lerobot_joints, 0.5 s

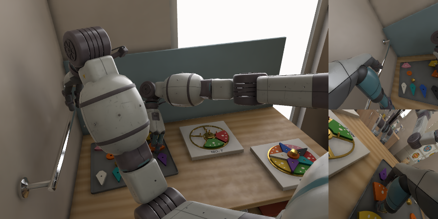R joints 74 27 -71 45 105 -97 -136, 755 -225 25, 11 18 -98, -83 55 1, 35, tips 20 18 153, 22 93 155, 9 54 93. L joints 54 -10 -6 106 -10 -115 3, 723 71 361, 0 0 -100, -100 0 0, 119, tips 21 14 152, 30 -130 154, 6 -130 154. Torso joints 561. Base. Camera 104 377 723, 60 -63 -50, -74 -67 -5
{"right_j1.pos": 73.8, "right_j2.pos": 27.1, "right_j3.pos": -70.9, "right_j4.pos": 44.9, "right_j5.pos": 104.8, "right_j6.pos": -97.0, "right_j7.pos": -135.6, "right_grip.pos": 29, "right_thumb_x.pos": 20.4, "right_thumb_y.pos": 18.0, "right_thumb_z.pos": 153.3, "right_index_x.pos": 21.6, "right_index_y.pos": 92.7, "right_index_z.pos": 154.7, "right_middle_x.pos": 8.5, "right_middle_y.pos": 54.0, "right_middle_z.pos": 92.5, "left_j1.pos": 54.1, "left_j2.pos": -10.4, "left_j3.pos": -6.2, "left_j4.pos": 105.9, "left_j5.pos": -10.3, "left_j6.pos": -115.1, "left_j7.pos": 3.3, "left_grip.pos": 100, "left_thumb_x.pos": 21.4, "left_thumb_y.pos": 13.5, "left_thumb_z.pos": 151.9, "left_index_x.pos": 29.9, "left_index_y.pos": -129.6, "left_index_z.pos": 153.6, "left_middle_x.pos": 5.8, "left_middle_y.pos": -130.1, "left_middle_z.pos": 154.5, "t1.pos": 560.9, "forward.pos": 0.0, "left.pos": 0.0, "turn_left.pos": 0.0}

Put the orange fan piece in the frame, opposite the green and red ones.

{"right_j1.pos": 73.9, "right_j2.pos": 27.3, "right_j3.pos": -70.6, "right_j4.pos": 45.4, "right_j5.pos": 105.0, "right_j6.pos": -97.4, "right_j7.pos": -135.2, "right_grip.pos": 15, "right_thumb_x.pos": 21.4, "right_thumb_y.pos": 24.6, "right_thumb_z.pos": 152.3, "right_index_x.pos": 22.6, "right_index_y.pos": 86.4, "right_index_z.pos": 153.5, "right_middle_x.pos": 8.6, "right_middle_y.pos": 53.3, "right_middle_z.pos": 84.7, "left_j1.pos": 54.1, "left_j2.pos": -10.4, "left_j3.pos": -6.2, "left_j4.pos": 106.0, "left_j5.pos": -10.3, "left_j6.pos": -115.2, "left_j7.pos": 3.3, "left_grip.pos": 100, "left_thumb_x.pos": 21.4, "left_thumb_y.pos": 13.5, "left_thumb_z.pos": 151.9, "left_index_x.pos": 30.0, "left_index_y.pos": -129.6, "left_index_z.pos": 153.6, "left_middle_x.pos": 5.8, "left_middle_y.pos": -130.1, "left_middle_z.pos": 154.5, "t1.pos": 560.8, "forward.pos": -0.1, "left.pos": 0.1, "turn_left.pos": 0.0}
